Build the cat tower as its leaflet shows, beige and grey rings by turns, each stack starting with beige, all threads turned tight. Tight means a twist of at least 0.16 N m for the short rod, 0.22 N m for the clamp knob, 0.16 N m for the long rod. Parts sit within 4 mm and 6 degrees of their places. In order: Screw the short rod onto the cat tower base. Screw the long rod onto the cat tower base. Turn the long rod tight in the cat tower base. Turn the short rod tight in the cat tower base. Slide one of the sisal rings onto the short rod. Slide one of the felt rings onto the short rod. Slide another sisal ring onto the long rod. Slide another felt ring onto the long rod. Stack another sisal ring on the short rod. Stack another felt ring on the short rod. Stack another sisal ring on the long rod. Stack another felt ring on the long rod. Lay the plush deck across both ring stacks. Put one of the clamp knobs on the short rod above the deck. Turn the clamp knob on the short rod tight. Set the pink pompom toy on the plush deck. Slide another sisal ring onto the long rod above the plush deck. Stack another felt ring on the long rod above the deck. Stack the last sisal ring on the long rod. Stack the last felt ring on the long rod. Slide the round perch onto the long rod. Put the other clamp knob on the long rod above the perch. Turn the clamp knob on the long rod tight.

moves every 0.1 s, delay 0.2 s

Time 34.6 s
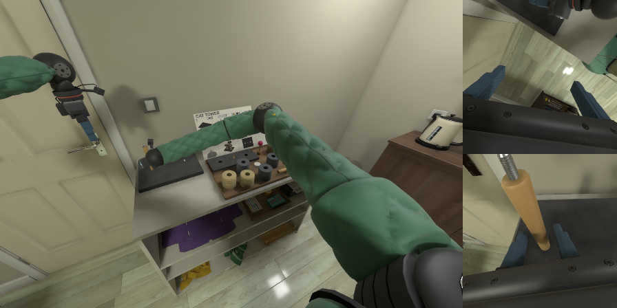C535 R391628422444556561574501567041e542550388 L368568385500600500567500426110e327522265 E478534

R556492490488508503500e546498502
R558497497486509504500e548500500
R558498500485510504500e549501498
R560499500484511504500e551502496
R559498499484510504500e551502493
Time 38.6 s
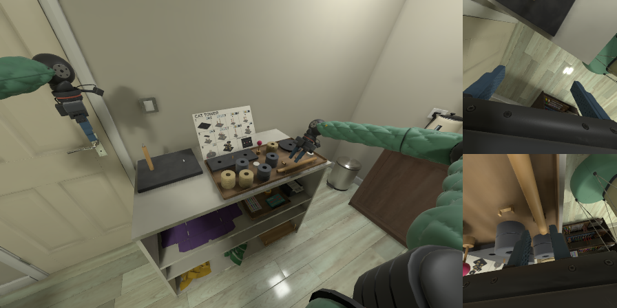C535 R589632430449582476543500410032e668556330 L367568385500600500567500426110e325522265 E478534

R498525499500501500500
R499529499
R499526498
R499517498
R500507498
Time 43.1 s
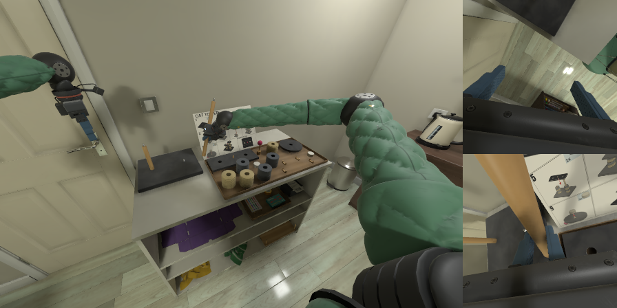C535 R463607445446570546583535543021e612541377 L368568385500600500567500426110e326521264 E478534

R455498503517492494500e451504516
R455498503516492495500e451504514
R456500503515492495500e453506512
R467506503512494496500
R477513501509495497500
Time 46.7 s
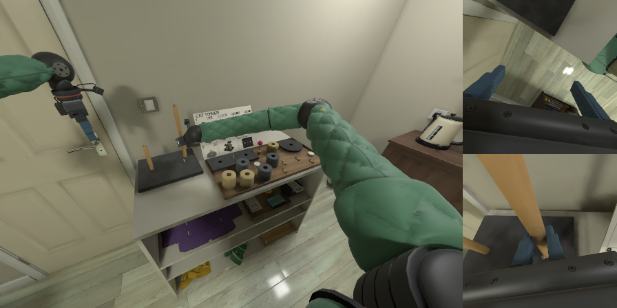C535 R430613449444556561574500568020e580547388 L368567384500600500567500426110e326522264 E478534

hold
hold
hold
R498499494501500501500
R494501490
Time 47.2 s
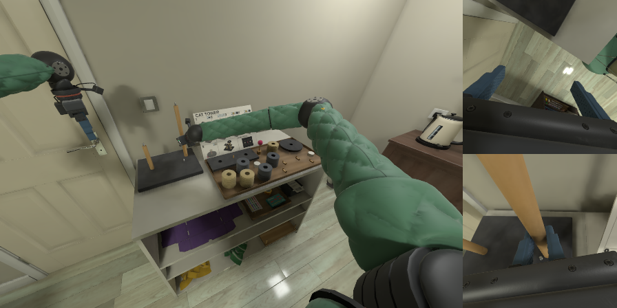C535 R430614449444556561574500567020e580547387 L368567384500600500567500426110e326522264 E478534

R493502488
R494501490501500501500
R497502493
R500505497
R501506499
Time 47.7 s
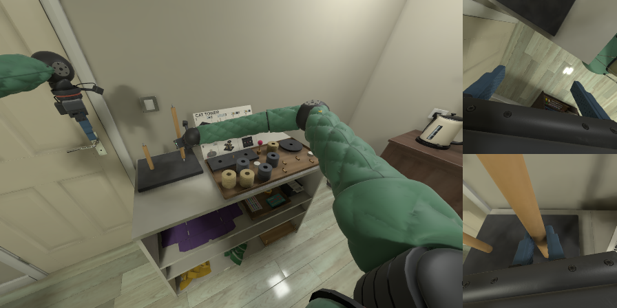C535 R427615445444555562574500567020e579550388 L368567385500600500567500426110e326522264 E478534

R502507499e490507502
R501506499
R501509500
hold
hold
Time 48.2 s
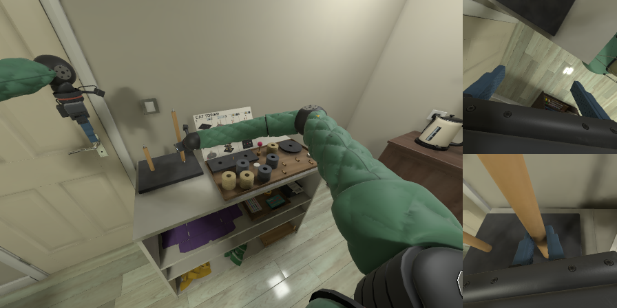C535 R426619446443553563574500567020e578555389 L368570385500600500567500426110e325523265 E478534

R501509500
hold
R502508499
R502502499
R502496500
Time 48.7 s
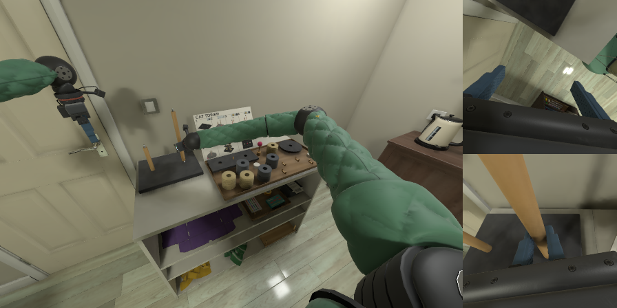C535 R426619446443553563574500567021e578555389 L368570385500600500567500426110e326523266 E478534

R504490503
R507485505
R510489507e499492500
R510495508e499496500
R507498505e495503501
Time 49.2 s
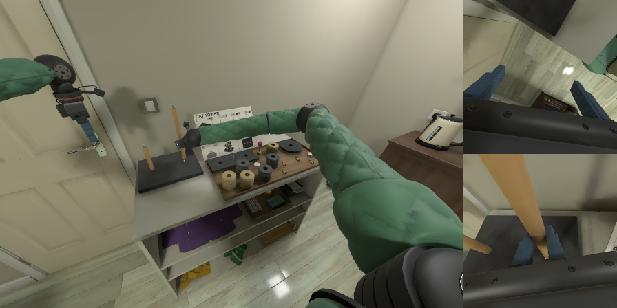C535 R428616447443555562574500567020e579552387 L368569384500600500567500426110e326523264 E478534

hold
hold
hold
hold
hold
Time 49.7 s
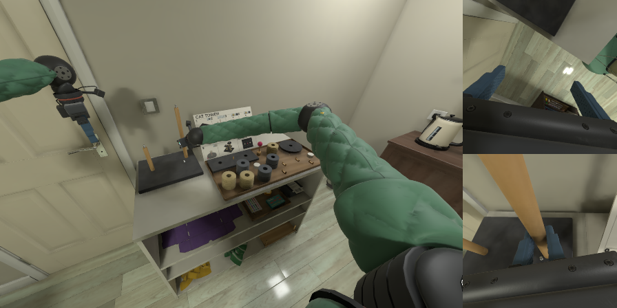C535 R430616449443554562574500567020e581551387 L368570385500600500567500426110e326523264 E478534

R498499495 Le505508511
R494501491
R493502490501500500500
R494500491
R497504493
R500505497
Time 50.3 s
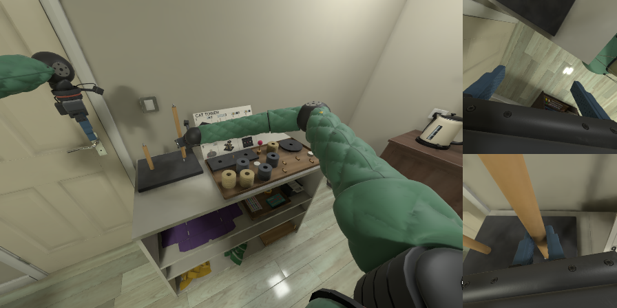C535 R428614447443554562574500567020e579551388 L368567385500600500567500426110e326522264 E478534

R502506499
R502506500
R501506500e491507502
R501505499e492505501
Re493506501
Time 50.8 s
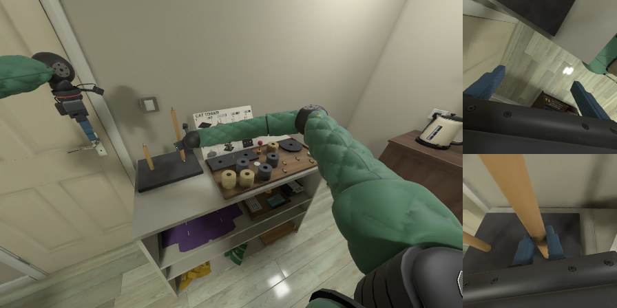C535 R427619445443554562574499567020e578554388 L368568385500600500567500426110e326522264 E478534

R501500499
hold
hold
R501498499500500500524
hold
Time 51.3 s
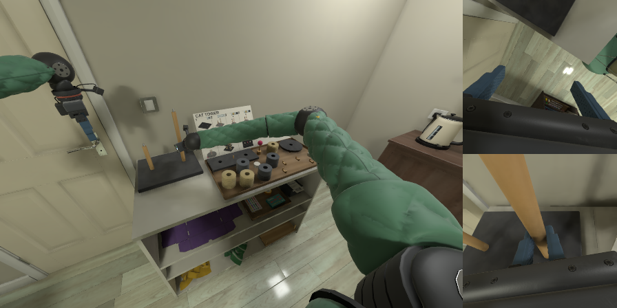C535 R427620445443554562574500567020e578555388 L368568385500600500567500426110e326522264 E478534

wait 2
R501499499
hold
R503495498
R506487495e498494500
R510475490e505487499
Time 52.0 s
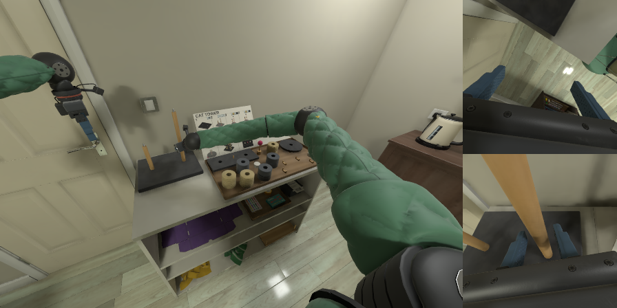C535 R427620445443554562574500567045e578555388 L368568385500600500567500426110e326522264 E478534

R515462484e512479497
R518453480e515476496
R519449479e518472494
R518447480501497497500e516465493
R516448481503493492500e512457491
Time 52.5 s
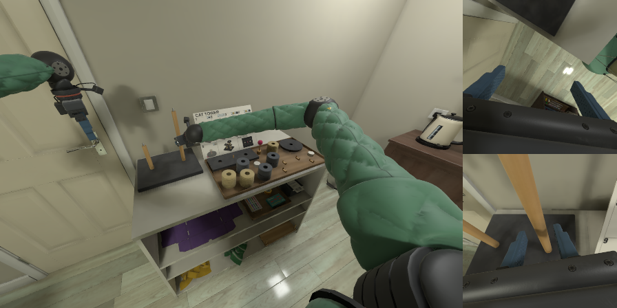C535 R433603438443554563574499567045e588542385 L368567384500600500567500426110e326522264 E478534

R510450485506487485500
R504458490509480477500
R499463495511475472500
R496469499511474470500
R495476500511474470500e467452490
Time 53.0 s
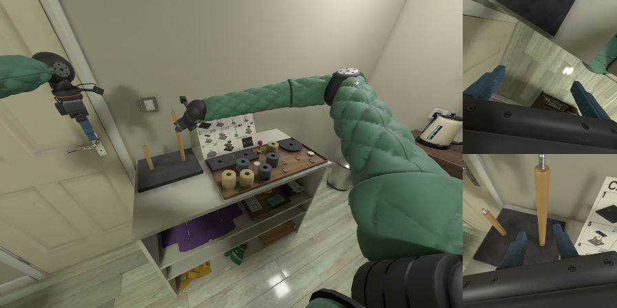C535 R438580431444560557558479579045e592521381 L368567385500600500567500426110e326522265 E478534

R495477501511472471500e465457490
R495477501510473474500e469472494
R496478501508471475500
R496478501507469476500
R496480501505468478500e478512509 L502499500500500500460
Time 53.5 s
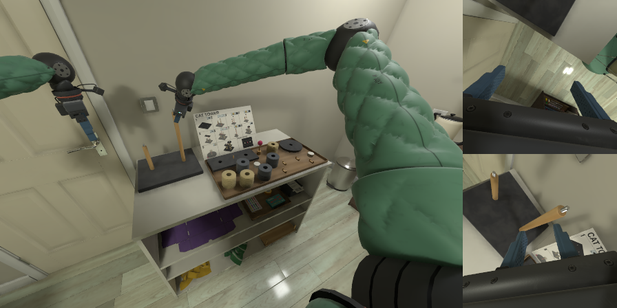C535 R435567432455577546496447585045e580496374 L368568385500600500567500426110e326522265 E478534

R495479501505466478500e478527516 L504502504500500500460
R495480502505464478500e473527516 L506507509500499500460
R494483506505462478500 L509514517500498500460
R493487508504462479500 L511521524500498500464
R492493511502461480500 L514526529500497501500
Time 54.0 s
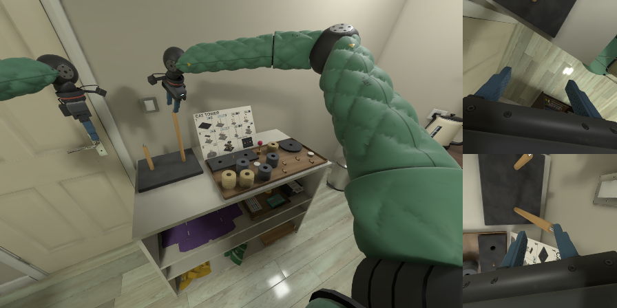C535 R432556433467589530429455555045e572500377 L369570387500600500568500426080e327523267 E478534

R492500515501459481500 L516528531500497501500
R491505518499458483500 L517528533501497500500e522514540
R491505519497457485500 L517528533501497500500
R491505518496458487500e442522503 L516526530501497500500
R492505516495461488500 L514524526500497500500
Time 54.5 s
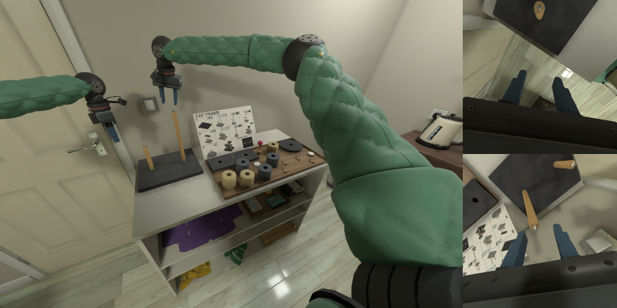C535 R427555441486598512403489480045e548507380 L376585404500600500572500430044e336529285 E478534

R493503513496467491500 L511518521
R496502509497477494500 L508512515501498501500
R500500505499487497500 L506505508
L504501502
L503499499500500500500
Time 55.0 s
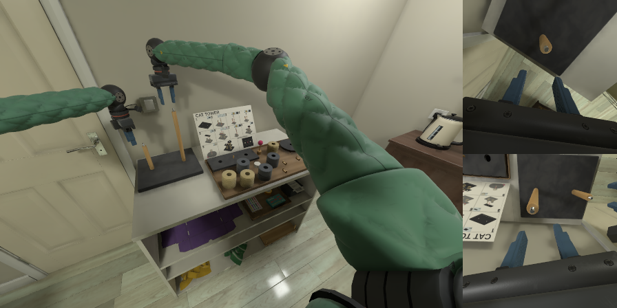C535 R423558448499600500429499430045e531512379 L382596416500600500575500434044e343533294 E478534

L502498499
hold
hold
L501499500
R501500500 L502498501
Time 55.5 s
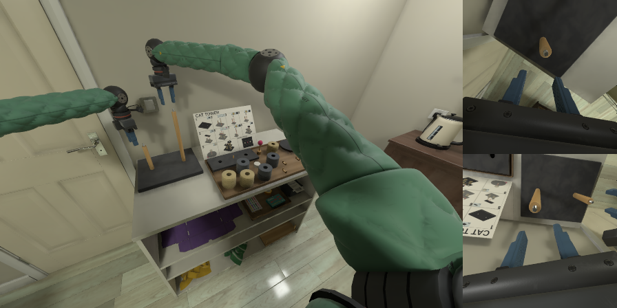C535 R422558449499600500430500428045e531512379 L382597416500600500575500434044e343534295 E478534

R501499500500500500500
hold
L502498499
hold
R503499498 L502499500
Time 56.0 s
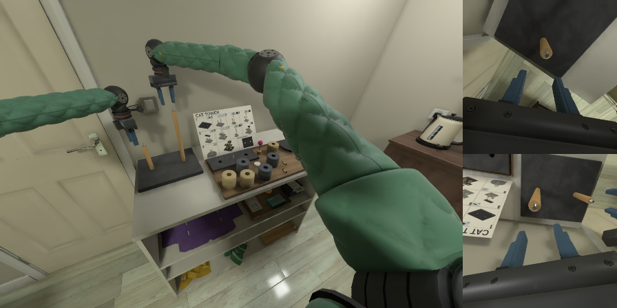C535 R422558449500600500430500428045e530512379 L382597417500600500575500434044e343534295 E478534

R505503496 L504503502
R509509493 L508508505
R514517488 L514516510e516514520
R517523485 L517523514e520515524
R515525488 L514526511
R510524492 L509524506
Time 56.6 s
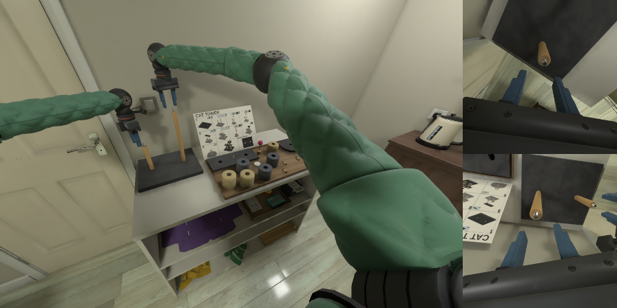C535 R425562446500600500430500428045e536513381 L385601419500600500575500434044e346536298 E478534

R503518495 L503518501
R501513496 L501512499
R500505498 L500505499
hold
L502498499
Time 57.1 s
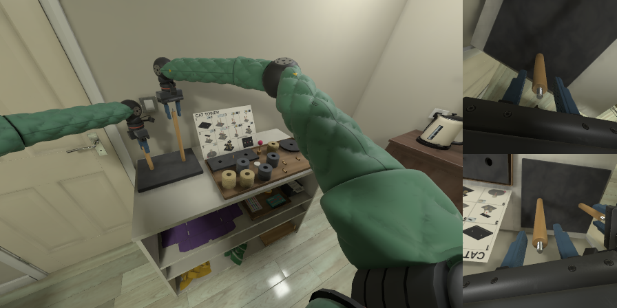C535 R429574442500600500430500428045e543518383 L388613422500600500575500434044e348541302 E478534

R502498499500500500460 L502498499500500500460
R502499499500500500460 L501498499500500500460
R501499499500500500460 L501498499500500500460
R501498499500500500475 L501499499500500500473
hold
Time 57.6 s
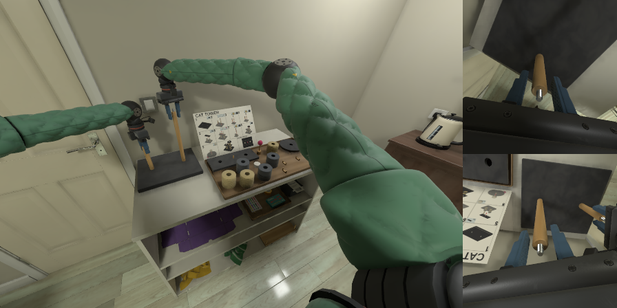C535 R429574443500600500430500428021e543518383 L388613423500600500575500434021e348541302 E478534

hold
R501498499500504500500 L501499499500504500500
R501498499500523500500e486502499 L501499499500523500500e508508508
R501498499500544500500 L501499499500543500500
R501498499500554500500 L501499499500553500500e507511508
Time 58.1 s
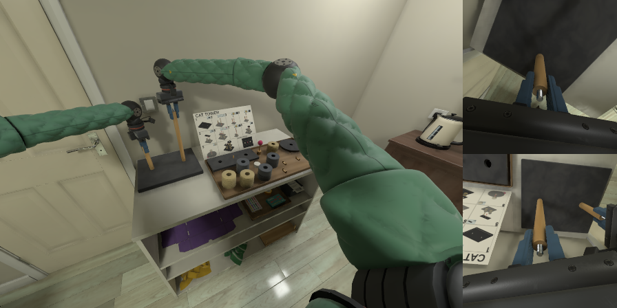C535 R429574443500600500426500433021e543518383 L388613423500600500571500429021e348542302 E478534

R501498499500555500500 L501499499500555500500
R501498499500556500500e484498497 L501499499500556500500e506510509
R501498499500555500500 L501499499500555499500
R502498499500555500500 L501499499500555499500e507509508
R502498499500556500500 L501499499500556500500
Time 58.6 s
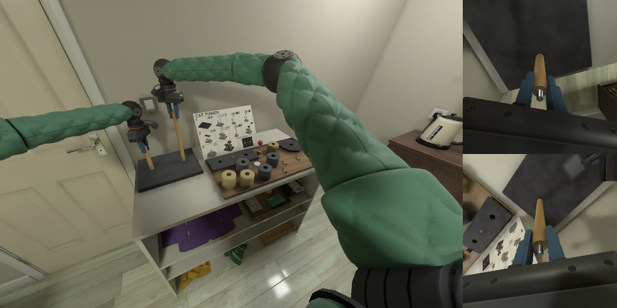C535 R429575443500600500403500525021e542513381 L388613423500600500480500402021e348543302 E478534

R502498499500557500500e483497497 L501499500500556500500
R502498499500557500500 L501499500500556500500
R502498499500556499500 L501499500500556500500e507510507
R502498499500555499500 L501499500500555500500
R502498499500557499500e481497496 L501499500500556500500e507508508
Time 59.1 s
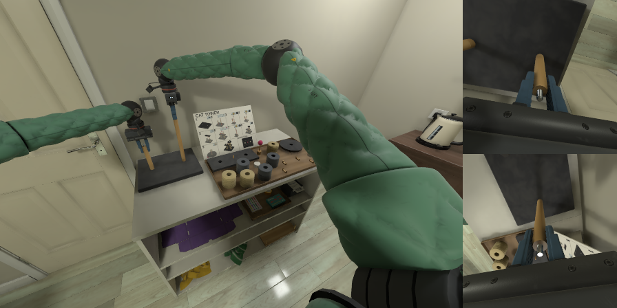C535 R429574443499600500471500596021e540507379 L389613423500600500406500465021e348546302 E478534

R502498499500556499500 L501499500500556500500
R502498499500555499500 L501499500500555500500e508509509
R502498499500556500500 L502499500500556500500
R502498498500556500500e480497495 L502499500500556500500e508508509
R502498498500556499500 L502499500500555500500
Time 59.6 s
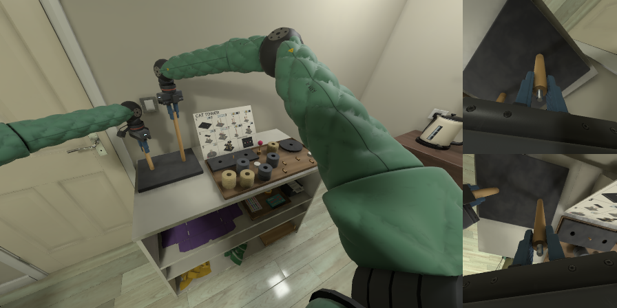C535 R429575443500600500568500573021e538501376 L388613423500600500422500563021e348547302 E478534

R502498498500556499500 L502499499500555500500e508507509
R502498498500555500500 L502499499500555500500
R502498498500557500500 L502499499500557500500
R501498498500555499500e475499494 L502499499500555500500e508509509
R501498498500556499500 L502499499500556500500
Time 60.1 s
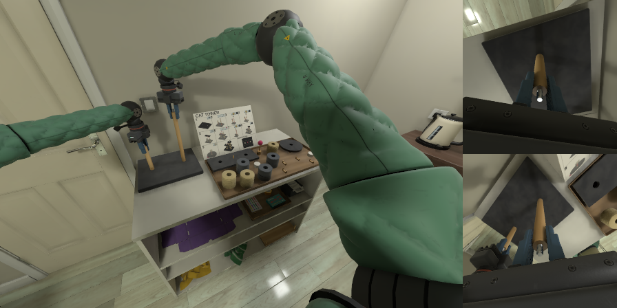C535 R429575443500600500595500470021e533492371 L388613423500600500523500597021e347549302 E478534

R501499498500555499500 L502499499500555500500e508506508
R501499499500555499500e474501493 L502499499500555500500
R502499499500556500500 L502499499500555500500
R501499499500556499500 L502499499500556500500
R501499499500553499500 L502499499500553500500e508510509
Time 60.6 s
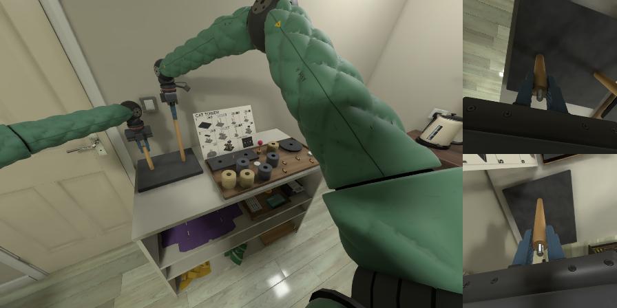C535 R429575443499600500523500403021e526484365 L388614423500600500595500531021e347550302 E478534

R501498499500533499500 L501499499500533500500
hold
hold
R502498499500500500500
hold
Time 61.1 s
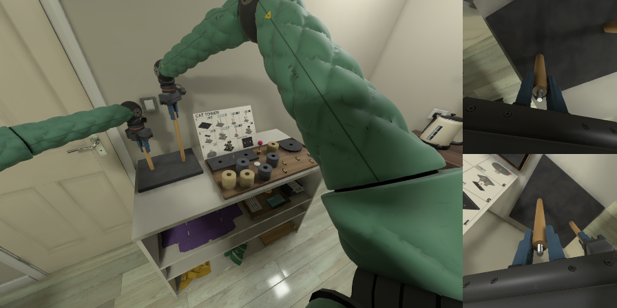C535 R429575443500600500473500404021e522481361 L388613423500600500598500481021e347550302 E478534

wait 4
R502497498
hold
hold
R501497498500500500510 L501499499500500500510
hold
hold
L502498499
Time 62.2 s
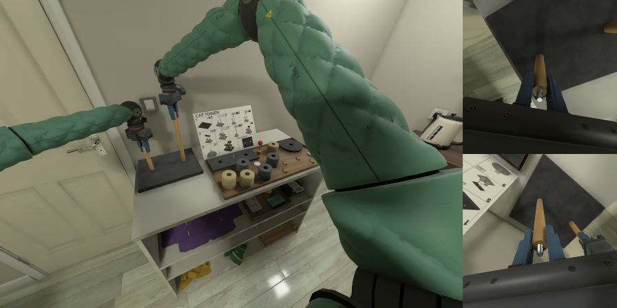C535 R429575442500600500473500404031e522480361 L388614423500600500598500481031e347550302 E478534

R502499500500496500500 L502498499500496500500
R502500499500477500500e510535526 L502498499500477500500
R502500499500456500500e527555541 L502498500500457500500e508503508
R505500502500447500500e526560540 L502499501500447501500
R504499502500445500500e511546526 L502498500500445501500
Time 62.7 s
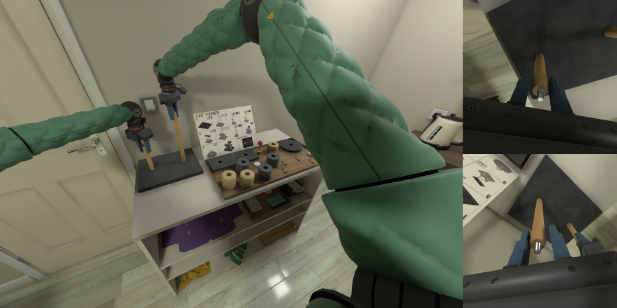C535 R429574442500600500496500400031e531489369 L389614423501600500600499504031e348550302 E478534

R502498499500443500500e500534517 L501497498500443500500
R500497497500444500500 L500497497500444500500
R500498497500444500500 L500498498500444500500e509504509
R501499498500444500500e493525509 L500499499500443500500
R502499500500443500500 L501498500500443500500
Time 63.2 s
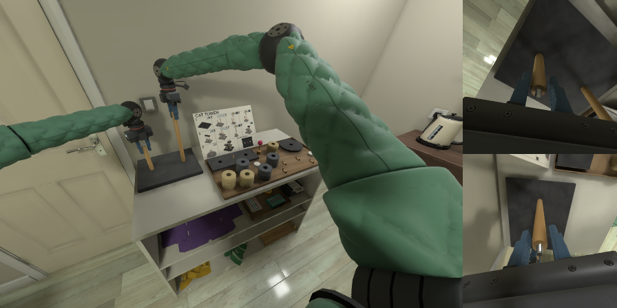C535 R429574442500600500577500436031e537499375 L389613422500600500558500582031e347549301 E478534

R502498500500443500500 L502498500500443500500
R502501499500444500500 L502500499500444500500e508507509
R501499499500445500500 L501498499500445500500
R501498499500444500500 L501497499500444500500e509502510
R502498499500445500500 L501499498500445500500
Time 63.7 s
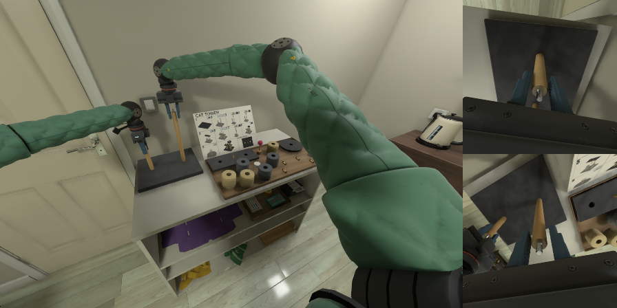C535 R429574442501600500590499544031e540508379 L388614423500600500449500586031e347548302 E478534

R502498498500443500500e490520506 L501498499500443500500e508503509
R501499498500444500500 L501499499500443500500
R501498499500444500500e489518504 L501498499500444500500e508503510
R501499499499444500500 L501498499500444500500
R501499499499444500500 L501497499500444500500e509502510
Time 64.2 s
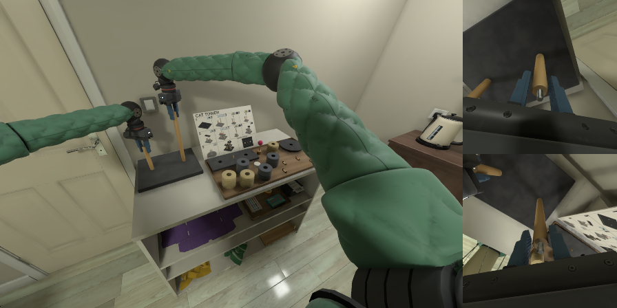C535 R429574442500600501509499600031e542513382 L388614423500600500400500500031e348546302 E478534

R501499499500443500500 L502498499500443500500
R502498499500444501500 L502498499500444500500e509503510
R502499499500443501500 L501499499500443500500
R501498499500444500500e488514502 L501498499500444500500e509502509
R501499499500443500500 L501498499500443500500
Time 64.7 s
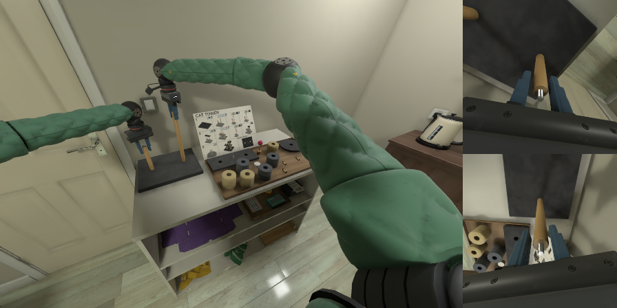C535 R429575442500600500419500559031e544519383 L389614422500600500448500415031e348545302 E478534

R500498498500445500500 L501497499500445500500e509501509
R501499499500444500500 L501499499500444500500
R501498499500444500500 L501498499500445500500
R502498499500448500500e487512501 L501498499500448500500e507503510
R501499499500467500500 L501498499500466501500
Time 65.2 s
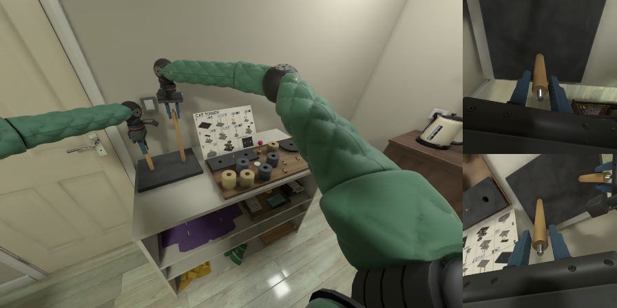C535 R429574442500600500408500460031e543523384 L388614423500600500547500412031e348543302 E478534

R501498499500487500500
hold
R501499499501500500469 L501499499500500500470
hold
R501498499500501500500
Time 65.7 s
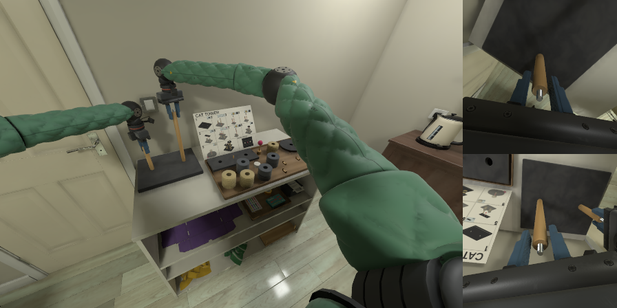C535 R429574442500600500432500427031e543523385 L388613423500600500578500438031e349541302 E478534

hold
R501498498500504500500 L501498499501504500500
R501498498500523500500 L501498499501523500500
R501498499500544500500 L501498499500544500500e507511508
R501498499500554500500 L501498499500554500500
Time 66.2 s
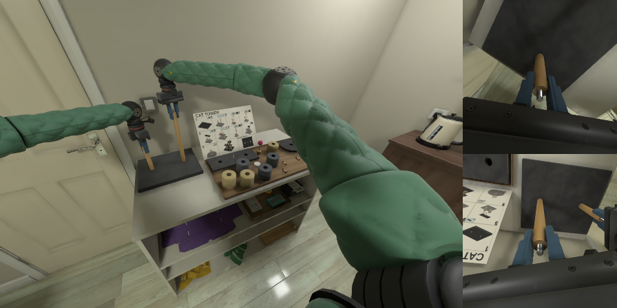C535 R429575442500600500430500429021e543523384 L388613422500600500577500436021e348541302 E478534

R502498499500556500500 L501498499500557500500e507511508
R502498499500555500500 L501498499500556500500
R502498499500555500500e486498498 L501498499500555500500e508509509
R502498499500556500500 L501498499500555500500
R502498499500556500500 L501498499500556500500e508511510
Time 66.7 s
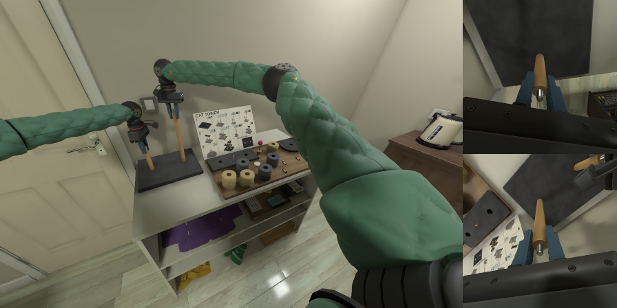C535 R429575442500600500403500523021e543519383 L389614422500600500484500401021e348544302 E478534

R502498499500555500500 L501498499500555500500
R502498499500556500500 L501498499500556500500e508510510
R502498499500556499500 L501498500500556500500e508507508
R503498498500557499500e484497497 L501498500500557500500
R503498498500556499500 L501498500500556500500
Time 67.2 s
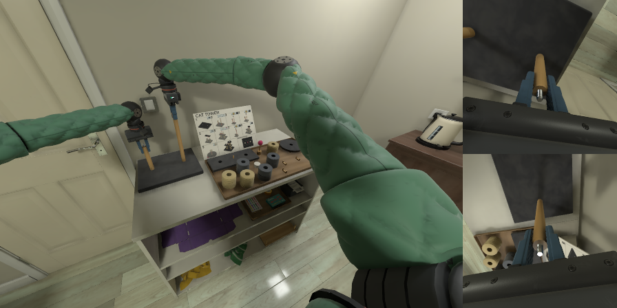C535 R429575442499600500471500596021e543515382 L389614422500600500407500463021e348546301 E478534

R502498498500557499500 L501498499500557500500
R502498498500557500500 L501498499500557500500e508509509
R502498498500556500500 L501498499500555500500
R502498498500557499500e482497496 L502498499500557500500e509508510
R502498498500555499500 L502498499500555500500
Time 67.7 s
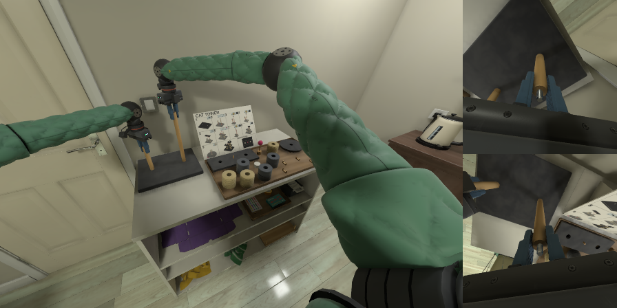C535 R429575443500600500559500581021e542511380 L389614422500600500415500552021e347547301 E478534

R502498498500556500500 L502498499500556500500e509508510
R502498498500556500500 L502498499500556500500
R502498498500556499500e481497495 L502499499500557500500e509508509
R502498498500555499500 L502499499500556500500
R501498497500557499500 L501499499500557500500e508508508
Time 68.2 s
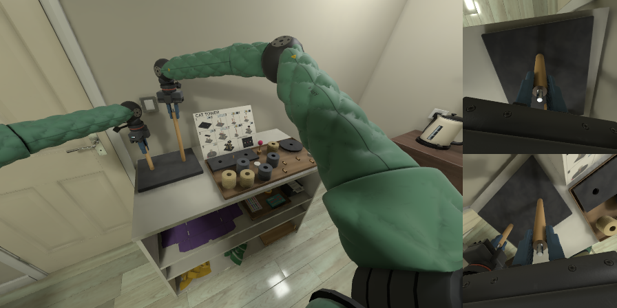C535 R429575443500600500598500480021e539503377 L389613422500600500511500599021e347549301 E478534

R501498498500557500500 L502499499500556500500
R502498498500557500500 L502499499500557500500e508508508
R502498498500556499500 L502499499500557500500
R501498498500556499500e477498495 L502499499500556500500e508508509
R501498498500552499500 L501499499500552500500
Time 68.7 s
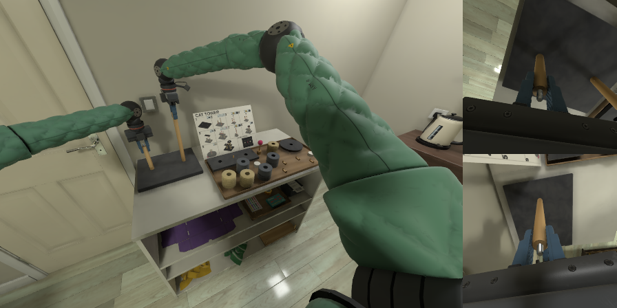C535 R429575443499600500532500405021e536496373 L389614423500600500592500540021e347550302 E478534

R501498498500533500500 L501499499500533500500
L501498499500513500500
hold
R502498498500500500500
hold
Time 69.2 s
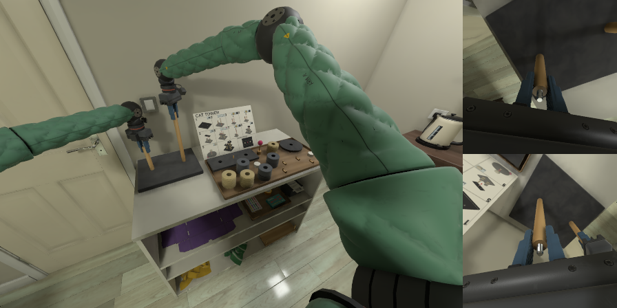C535 R429575443500600500473500404021e533492371 L389614423500600500598500481021e347551302 E478534

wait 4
L502498498
hold
hold
R501498499500499500510 L501498498500500500510
R501498499500499500509
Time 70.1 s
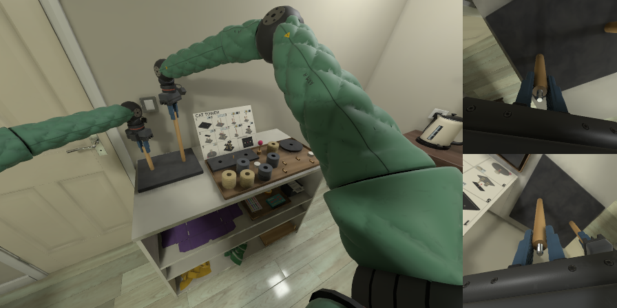C535 R429575442500600500472500404021e534491371 L389614422500600500598500481021e347551301 E478534

hold
hold
R502499499500496500500 L501498500500496500500
R502500499500477500500e490516506 L502499500500477500500e508503509
R502499500500457500500 L502499500500457500500
